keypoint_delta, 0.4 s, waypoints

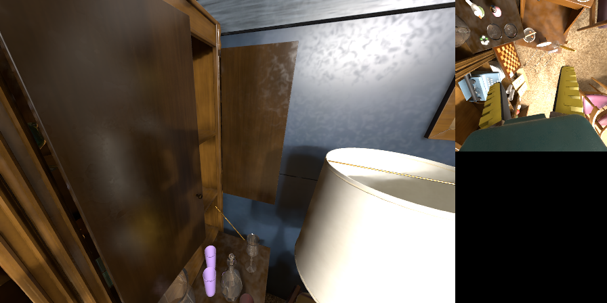R 60 592 29, 0 100 0, 94 0 -35, 92. Base. Camera 1728, 0 37 93, 100 0 0

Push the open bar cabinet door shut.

R500400500496499501504499498
